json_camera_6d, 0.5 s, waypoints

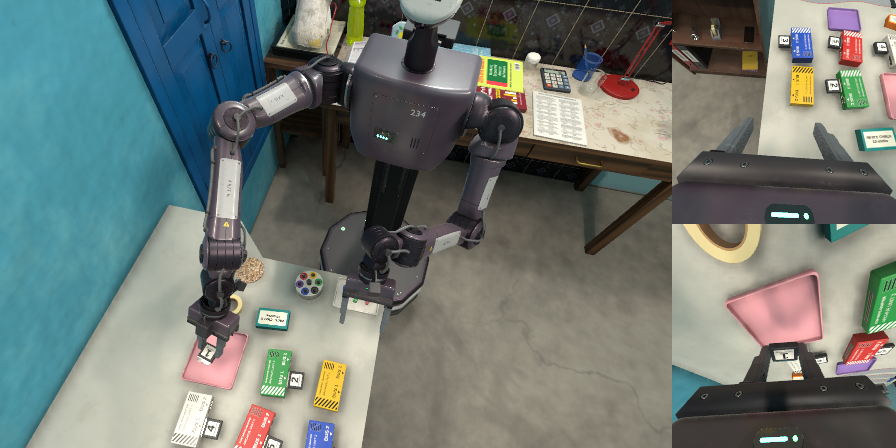R -307 303 904, -23 85 47, 91 36 -21, 39. L 64 235 884, -15 92 37, -97 -20 11, 86. Camera 1004, 3 -55 -84
{"right": {"position": [-0.307, 0.303, 0.904], "rotation": [0.346, -0.379, 0.858, 0.909, 0.362, -0.206], "gripper": 0.039}, "left": {"position": [0.064, 0.235, 0.884], "rotation": [-0.176, 0.339, -0.924, -0.973, -0.204, 0.110], "gripper": 0.086}}

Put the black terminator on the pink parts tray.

{"right": {"position": [-0.305, 0.310, 0.918], "rotation": [0.348, -0.378, 0.858, 0.908, 0.364, -0.208], "gripper": 0.029}, "left": {"position": [0.064, 0.235, 0.884], "rotation": [-0.176, 0.339, -0.924, -0.973, -0.202, 0.111], "gripper": 0.086}}
